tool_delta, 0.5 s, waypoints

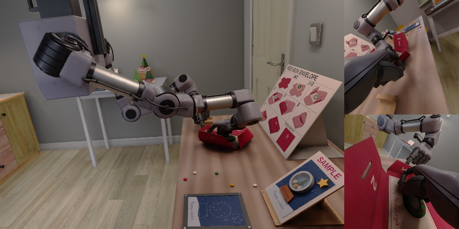R 157 465 917, -20 96 18, -42 -25 87, 0, tips 33 78 95, 27 111 121, 5 40 64, -11 38 59, -27 36 55. L 87 437 1048, 1 98 -21, -36 20 91, 0, tips 32 -78 94, 26 -110 121, 5 -40 64, -11 -37 59, -27 -36 55. Base. Camera 456, -3 33 94, 99 10 0

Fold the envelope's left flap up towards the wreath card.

R503496503499501506501t500500501i499492502m500500500r500500500l500500500 L492483500500500500500t500501501i500499500m500499500r500501501l500500500 B500500500
